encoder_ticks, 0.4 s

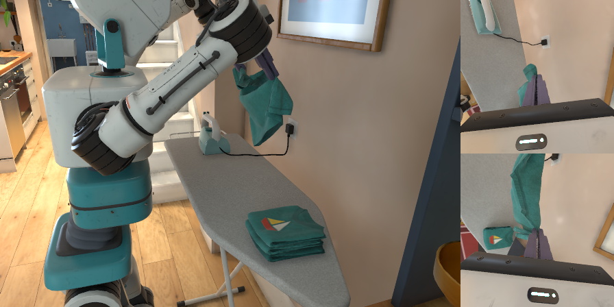R joints 130 13 -82 88 -85 98 -15, 479 -6 1290, 57 2 -82, 82 2 57, 4. L joints 140 52 -96 109 100 -93 -32, 474 234 1273, 58 1 -82, 82 2 58, 3. Torso joints 389. Base. Camera 85 -860 1434, 29 88 -38, 95 -30 2
3522,2200,1111,3054,1079,3161,1876,4,3636,2635,952,3287,3182,996,1688,3,389,0,0,2048

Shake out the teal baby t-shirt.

3462,2231,1099,3088,1049,3096,1883,5,3597,2645,912,3297,3147,1047,1684,1,388,0,0,2048
